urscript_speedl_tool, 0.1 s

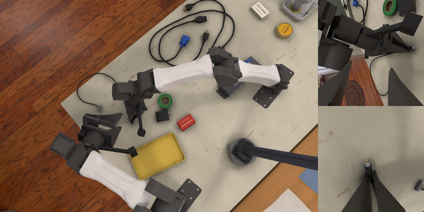R -164 1056 248, -39 92 -11, -87 -40 -28, 9. L -178 895 200, 23 56 79, -20 83 -53, 62. Camera 1070, -5 96 27, 100 5 0

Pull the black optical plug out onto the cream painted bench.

speedl(in_tool([-0.001, 0.018, -0.002, -0.07, 0.00, 0.01]), a=5) # right
rq_move(167) # right
speedl(in_tool([0.000, 0.000, 0.000, 0.00, 0.00, 0.00]), a=5) # left
rq_move(44) # left
